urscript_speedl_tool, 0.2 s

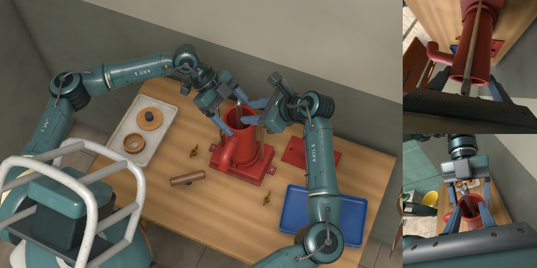R 14 1256 786, -70 62 35, 46 2 89, 40. L -18 1306 801, 57 71 -42, 59 0 81, 82. Base. Camera 1532, -7 86 50, 100 9 0

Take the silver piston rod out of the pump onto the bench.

speedl(in_tool([0.013, -0.004, 0.020, 0.01, 0.05, -0.09]), a=5) # right
rq_move(165) # right
speedl(in_tool([0.000, 0.000, 0.000, 0.00, 0.00, 0.00]), a=5) # left
rq_move(87) # left
set_base([0.000, 0.000, 0.00])
